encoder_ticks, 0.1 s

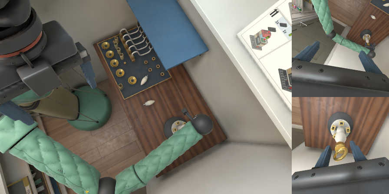R joints 55 45 -50 89 65 -101 78, 859 -378 323, 0 0 -100, 72 69 0, 52. L joints 124 2 -72 91 126 -88 43, 464 -317 933, -6 -28 -96, 83 51 -20, 110. Torso joints 921. Base. Camera 601 -400 1215, 5 24 -97, 99 -11 2
2669,2562,1479,3055,2783,898,2940,52,3460,2068,1233,3086,3479,1041,2538,110,921,0,0,2048

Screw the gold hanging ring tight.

2688,2572,1447,3054,2802,914,2628,52,3460,2068,1233,3087,3479,1041,2538,110,921,0,0,2048
